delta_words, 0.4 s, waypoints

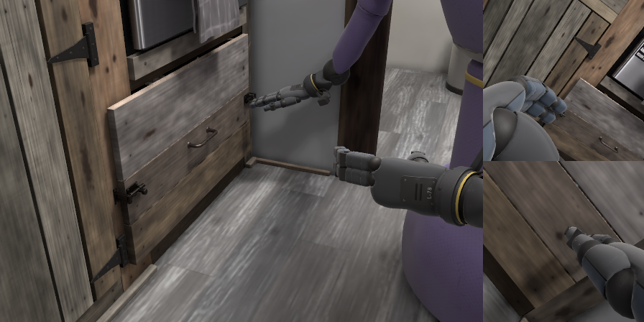R 103 562 1348, -23 96 17, -94 -26 22, 26, tips 52 88 63, 26 130 84, 7 130 84. L 176 314 610, -5 24 97, 100 1 5, 83, tips 17 11 104, 26 -92 107, 7 -92 107. Camera 629, -1 46 89, 100 2 0

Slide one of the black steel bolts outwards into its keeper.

R right 3 up 1 away 10 tipnear 1 cw 4 close 1t500500500i500499500m500500499 L right 0 tipaway 0
